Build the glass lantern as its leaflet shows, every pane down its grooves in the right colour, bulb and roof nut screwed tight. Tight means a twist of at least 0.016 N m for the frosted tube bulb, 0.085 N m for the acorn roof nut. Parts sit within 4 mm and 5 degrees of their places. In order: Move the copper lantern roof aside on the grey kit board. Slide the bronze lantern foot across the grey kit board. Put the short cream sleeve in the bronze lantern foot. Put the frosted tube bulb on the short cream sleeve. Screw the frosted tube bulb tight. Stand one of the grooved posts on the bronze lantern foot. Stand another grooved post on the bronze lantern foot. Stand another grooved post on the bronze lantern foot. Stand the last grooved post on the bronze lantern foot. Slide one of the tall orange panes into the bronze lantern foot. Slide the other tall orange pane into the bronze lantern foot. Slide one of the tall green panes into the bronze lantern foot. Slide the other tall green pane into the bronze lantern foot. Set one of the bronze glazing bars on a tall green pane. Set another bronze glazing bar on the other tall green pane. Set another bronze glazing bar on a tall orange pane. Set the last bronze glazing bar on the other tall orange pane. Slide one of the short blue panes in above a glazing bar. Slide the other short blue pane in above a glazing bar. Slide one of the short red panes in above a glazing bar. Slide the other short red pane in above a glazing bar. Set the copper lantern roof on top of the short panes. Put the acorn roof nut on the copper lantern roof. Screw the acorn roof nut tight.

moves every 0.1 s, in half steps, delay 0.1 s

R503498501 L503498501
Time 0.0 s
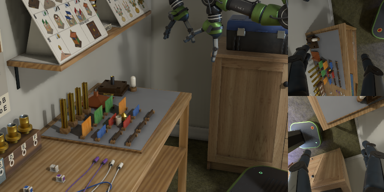C522 R539634767500600500416500555126t500425646i512574647m488574647e608556773 L558634717460588526573548452126t500575645i512426647m488426647e640586664

L489496496501498502500
L468490487502494506500
L439482474507488510500
L413472459509482516500
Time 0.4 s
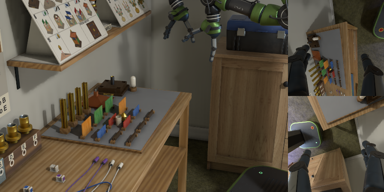C522 R539634767500600500416500555126t500425646i512574647m488574647e607556773 L555633716458587526574549454126t500575645i512426647m488426647e639586664

L397464444511476519500
L389456430510472522500
L388448422510468522500
L388444418507466521500
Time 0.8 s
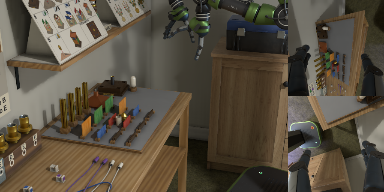C522 R538634767500600500416500555126t500425646i512574647m488574647e607556773 L537627706446580525573560467126t500575645i512426647m488426647e636587671

L393446420504466520500
L400448425503468516500
R504498500 L417456438501474513500
L438466453500480511500
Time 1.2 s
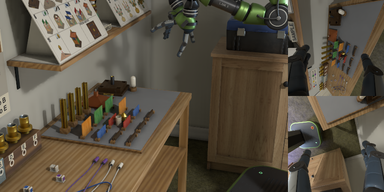C522 R538634767500600500416500555126t500425646i512574647m488574647e607556773 L518619693434573517571568483126t500575645i512426647m488426647e627589676

L463478470499486507500
L483486486500492504500
hold
hold
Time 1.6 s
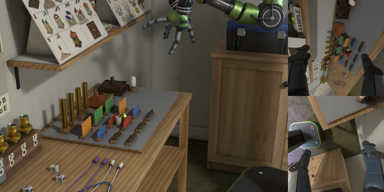C522 R538634767500600500416500555126t500425646i512574647m488574647e608556773 L511615688431571512570570489126t500575645i512426647m488426647e620589677

hold
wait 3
L504498500
L507496501
hold
